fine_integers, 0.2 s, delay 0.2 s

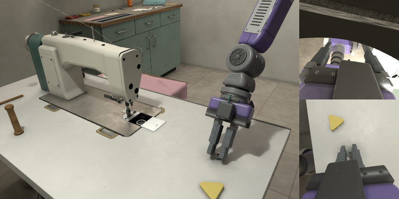R 44 -409 22, 57 0 -82, 0 -100 0, 19. L 423 -76 254, 0 0 -100, 0 -100 0, 94. Camera 479 -249 403, -68 -56 -46, -61 79 -6
4441,-40937,2197,29942,-20,9446,1896,42273,-7610,25436,-31415,-1,-1,9400

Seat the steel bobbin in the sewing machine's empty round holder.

4174,-42974,5266,29255,-2964,9191,1505,42273,-7605,25440,-31416,0,0,9400
